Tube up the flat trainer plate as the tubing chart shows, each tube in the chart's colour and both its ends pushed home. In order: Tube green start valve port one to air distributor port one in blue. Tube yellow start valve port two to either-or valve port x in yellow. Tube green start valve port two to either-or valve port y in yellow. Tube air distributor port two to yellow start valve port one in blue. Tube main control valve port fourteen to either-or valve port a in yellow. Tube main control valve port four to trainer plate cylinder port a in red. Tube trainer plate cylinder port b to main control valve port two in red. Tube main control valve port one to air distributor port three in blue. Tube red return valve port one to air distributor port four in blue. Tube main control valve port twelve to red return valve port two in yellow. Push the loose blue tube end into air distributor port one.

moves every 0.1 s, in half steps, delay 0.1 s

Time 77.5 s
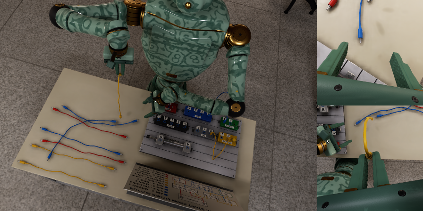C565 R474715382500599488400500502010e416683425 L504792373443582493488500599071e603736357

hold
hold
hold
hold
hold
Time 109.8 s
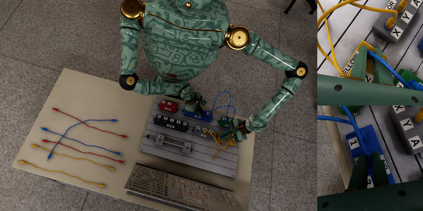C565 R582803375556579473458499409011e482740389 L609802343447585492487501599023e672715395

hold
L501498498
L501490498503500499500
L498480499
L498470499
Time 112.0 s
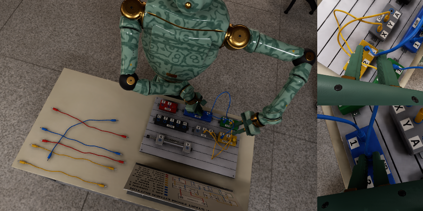C565 R582803375555579473458499409011e482740389 L614777344447585493487500599023e677704405

L500500500
R500500500500500500500
hold
hold
hold
R500500500500500500513
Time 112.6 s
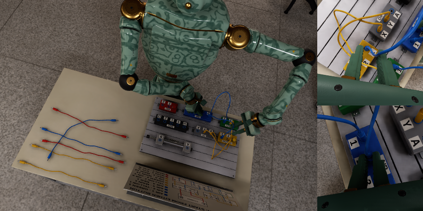C565 R582803375555579473458499409011e482740389 L614777344447585493487500599023e677704405

hold
hold
hold
R499498502 L499498502
R488488504501500503500 L491484499
R471472507 L481464496
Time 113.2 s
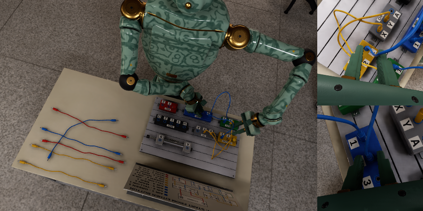C565 R582803375555579474458499409024e481739388 L614777344447585493487500599023e677704405

R453446509502500504500 L457448495499500502500
R437422510503500507500 L435440492
R422420512505498513500 L419448491501500503500
R407430516510496521500e442398482 L409460488
R397440524512498525500e441392491 L401472486
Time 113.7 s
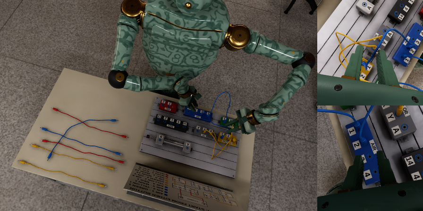C565 R568788377550583475458498409024e470727385 L601764341446584493487500599023e675706400

R390448529514498526500 L398482486
R385456523514498526500 L397492488501498503500
R381462511512496528500 L397498488
R378468504514496529500 L399502489499500502500
R375474502514498529500 L399504489498500503500
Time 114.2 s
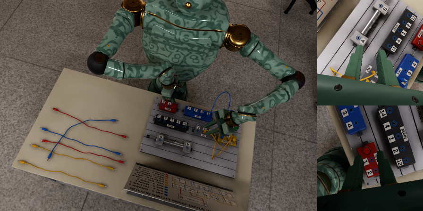C565 R537773381530594485460498408024e451701387 L573760336445584493486499599023e663714379

R374480501512498528500 L397504488
R372484502512498528500 L397504488501500503516e421514441
R372490502512498528500 L398506486
R372494502514498529503 L400506487499500502532
R371498501514498529500 L409504488
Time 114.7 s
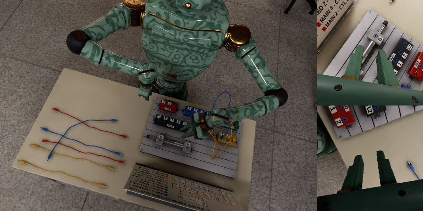C565 R502768381505600497462499407024e434688400 L544762332444583493487499599023e641720362

R371502501511498530500 L419504491499498502540
R372504502511498530500 L438504494
R371504501511498530500 L458502493
R371504501511498530500 L479500495499500502500
R372506500511498530500e468520539
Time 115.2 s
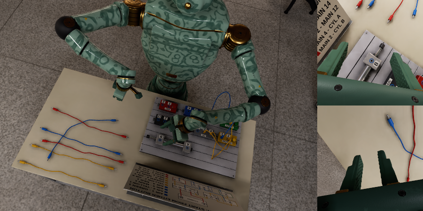C565 R463768381477597509464500407027e421685415 L523763329443582493486499599072e622722355

R372506500510498528500e474530535
R371506501510500528503e474534535
R371506501511500530500e478532536 L500502500
R371504501511498530500e482534529
R372504502510498528500e485536526
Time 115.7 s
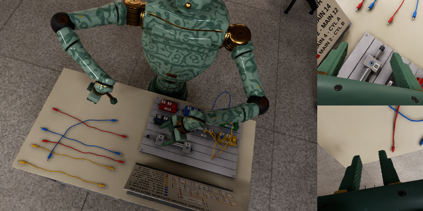C565 R431770381456588517465500406030e415692424 L523763328443582492486500599072e623722355

R372506502509498530500e489524524
R372506502510498528500
R372504502510498528500
R372508502510496528500
R374506501510496528500e497534505
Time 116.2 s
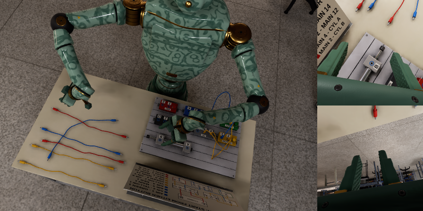C565 R396771381435572524466501406030e412699429 L523763329443582492486500599072e622722355

R385504501507498524500e498534503
R398504503505498521500e501526498
R421502502503498514500
R446500502
R471500500
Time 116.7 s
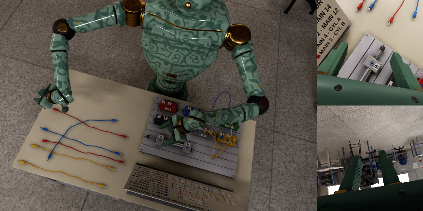C565 R366773381422556528467501406030e412707429 L523763328443582492486500599072e622722355

R490500500
hold
hold
hold
B500497504
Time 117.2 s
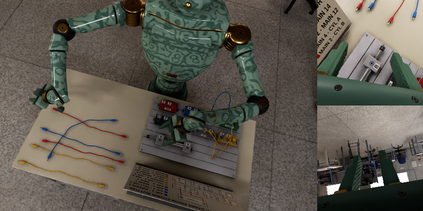C565 R363773381422556527468500405030e412707429 L523763328443582492486500599072e622722355

B500489511
L499498502 B500481520
B500473529
B500466537
B501460543
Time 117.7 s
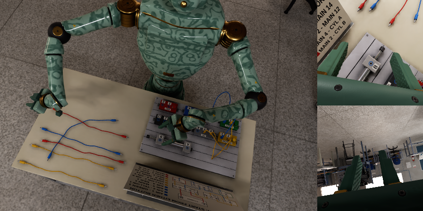C565 R360773370420556521475500403030e403707420 L523763329444582488479500598072e619722365

B501455548
B501451552
B502449554
B502449554
B501451552
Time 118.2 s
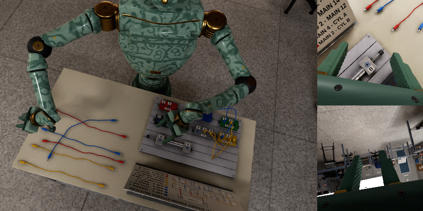C565 R354773343417556507492500400030e390707401 L522763331447582478462500593072e612722381

B501454549
B501459544
B500464538
B500471531
B500479523
